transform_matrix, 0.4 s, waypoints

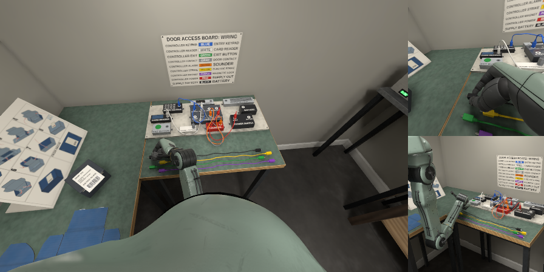R 420 350 887, -24 64 -73, 95 31 -4, 0, tips 20 44 149, 21 71 151, 8 53 76, -13 50 68. Base. Head 14 53. Camera 102 17 1568, 58 14 -80, 23 -97 0
matrix: -0.202 0.950 -0.240 0.420 0.703 0.311 0.640 0.350 0.682 -0.039 -0.730 0.887; gripper: 0.000; thumb: 0.020 0.044 0.149; index: 0.021 0.071 0.151; middle: 0.008 0.053 0.076; ring: -0.013 0.050 0.068
base: 0.000 0.000 0.000
head: 0.236 0.926

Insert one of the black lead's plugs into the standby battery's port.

matrix: -0.202 0.949 -0.242 0.420 0.703 0.312 0.639 0.350 0.682 -0.041 -0.730 0.889; thumb: 0.021 0.052 0.146; index: 0.022 0.060 0.148; ring: -0.014 0.052 0.068
base: 0.000 0.000 -0.001
head: 0.234 0.926
